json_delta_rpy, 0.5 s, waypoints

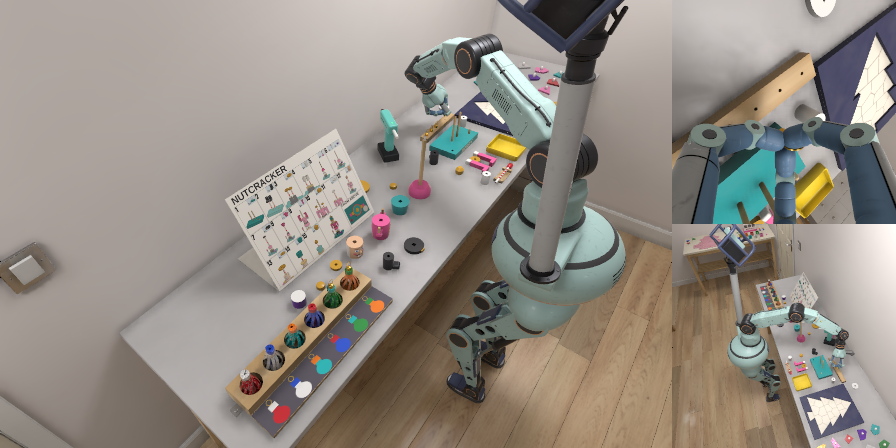R 501 -422 70, -25 -49 -84, -77 -43 48, 1, tips 0 -8 131, 8 3 132, -7 5 128. Base. Camera -169 996 970, 48 -53 -70, -77 -63 -6

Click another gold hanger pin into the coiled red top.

{"arm": {"position": {"x": 0.0, "y": 0.3, "z": -15.7}, "rotation": {"roll": -0.8, "pitch": -1.0, "yaw": -2.2}, "thumb": {"thumb_x": 0.0, "thumb_y": 3.0, "thumb_z": -2.0}, "index": {"index_x": -4.0, "index_y": -1.0, "index_z": -2.0}, "middle": {"middle_x": 6.0, "middle_y": -3.0, "middle_z": -5.0}}, "base": {"forward": 0.0, "left": 0.1, "turn_left": 0.0}}
